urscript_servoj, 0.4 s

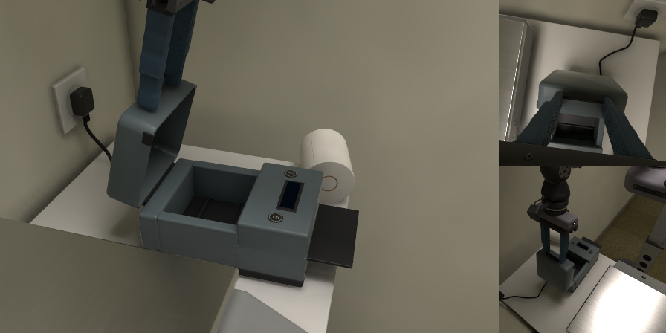R joints -79 59 49 4 58 -13, 172 629 224, 0 25 -97, 100 1 0, 60. Torso joints 931. Camera -332 383 467, 81 21 -55, 26 -96 2
servoj([-1.3725, 1.0289, 0.8562, 0.0620, 1.0085, -0.2349])
rq_move(136)
set_torso([0.931])

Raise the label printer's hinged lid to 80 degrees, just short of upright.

servoj([-1.3736, 1.0239, 0.8644, 0.0616, 0.9963, -0.2344])
rq_move(86)
